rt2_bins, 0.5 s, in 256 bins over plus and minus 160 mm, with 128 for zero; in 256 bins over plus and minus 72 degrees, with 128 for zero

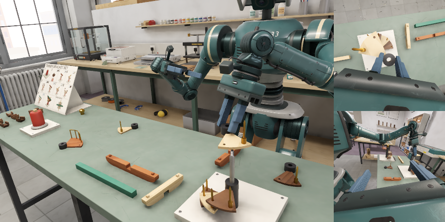R 325 -194 275, 17 98 -7, 92 -13 36, 110. L 616 132 230, 37 -17 -91, -39 -92 2, 32. Base. Camera 1140 409 498, -69 -63 -35, -65 76 -8

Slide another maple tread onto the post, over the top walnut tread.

0 128 128 128 128 128 128 0 128 128 128 128 128 128 207 124 153 130
